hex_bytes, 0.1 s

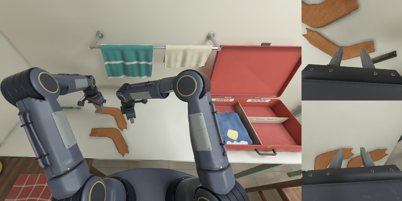R -115 648 404, 0 100 1, 28 1 -96, 44. L -332 659 487, 0 100 0, -88 -1 47, 45. Base. Head 0 50. Camera 777, 0 77 64, 100 0 0

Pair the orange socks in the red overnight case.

77479986C7F78027849897BB85986E80380174F982800800800800800
